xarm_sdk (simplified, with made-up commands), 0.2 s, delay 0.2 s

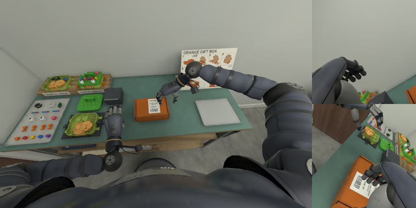R 458 -109 178, -8 0 -100, 3 100 0, 62, tips 15 8 125, 21 85 126, 4 85 126, -12 86 122, -27 89 109. L 401 144 192, 82 3 -57, -57 -1 -82, 62, tips 15 -8 124, 21 -86 125, 4 -86 125, -12 -85 121, -27 -87 109. Base. Head -6 56. Camera 121 -8 669, 56 -6 -83, -10 -99 0
right.set_servo_cartesian([458.0, -109.1, 178.5, 179.9, -4.5, 178.4])
right.set_gripper_position(548)
right.move_thumb(14.5, 8.3, 124.8)
right.move_index(21.0, 85.2, 125.6)
right.move_middle(4.0, 85.1, 125.8)
right.move_ring(-12.5, 86.0, 121.9)
right.move_little(-27.3, 88.6, 109.4)
left.set_servo_cartesian([400.9, 144.0, 191.8, -124.9, 0.3, -88.2])
left.set_gripper_position(551)
left.move_thumb(14.7, -8.3, 124.3)
left.move_index(21.1, -85.6, 125.1)
left.move_middle(3.9, -85.5, 125.2)
left.move_ring(-12.1, -85.5, 121.2)
left.move_little(-27.0, -87.4, 109.0)
base.move(0.0, 0.0, 0.0)
head.move(-6.0, 55.9)

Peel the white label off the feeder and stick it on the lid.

right.set_servo_cartesian([458.9, -176.0, 202.2, 180.1, -4.7, 178.4])
right.move_thumb(14.6, 8.3, 124.8)
right.move_index(21.0, 85.4, 125.6)
right.move_middle(4.1, 84.7, 125.7)
right.move_ring(-12.4, 86.3, 121.9)
right.move_little(-27.9, 89.9, 109.0)
left.set_servo_cartesian([401.3, 143.8, 191.9, -124.8, 0.3, -88.2])
left.set_gripper_position(552)
left.move_thumb(14.8, -8.4, 124.3)
left.move_index(21.1, -85.9, 124.9)
left.move_middle(3.9, -85.3, 125.2)
left.move_ring(-12.0, -85.3, 122.0)
left.move_little(-27.0, -87.8, 108.8)
base.move(-0.2, 0.0, 0.0)
